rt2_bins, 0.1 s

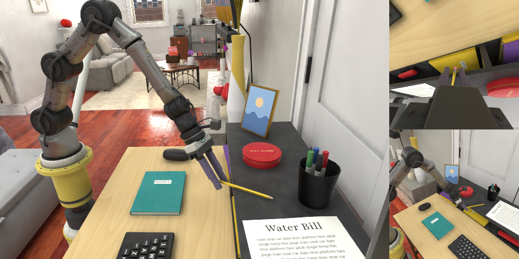R 517 -122 114, 47 -26 -84, 48 88 0, 24. Camera 502 -715 562, -8 90 -43, 100 6 -5

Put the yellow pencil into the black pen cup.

0 128 128 129 130 132 127 179
